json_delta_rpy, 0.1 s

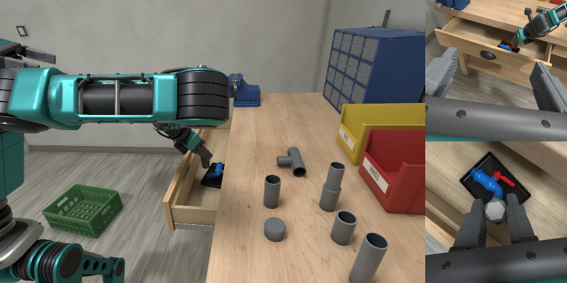R 365 -458 132, 40 -41 -82, -71 -70 0, 29. L 335 -10 452, 31 -88 -37, -95 -28 -12, 94. Camera -265 -601 536, 86 15 -48, 14 -99 -6

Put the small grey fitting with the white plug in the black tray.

{"right": {"grip": 0.01}}
